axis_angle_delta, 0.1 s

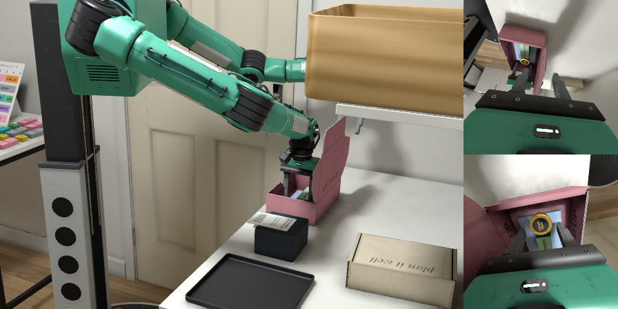R 568 55 63, 0 1 -100, -94 35 1, 66. L 718 249 216, -20 -54 -82, 94 -33 -1, 50. Base. Camera 546 -1505 749, -11 93 -34, 99 12 1

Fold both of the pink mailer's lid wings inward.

right position: -0.4 -0.5 3.8; rotation: -0.42 0.85 -0.32 0.1
left position: -0.1 0.0 0.0; rotation: 1.00 -0.01 0.01 0.1
base: 0.0 0.0 0.0
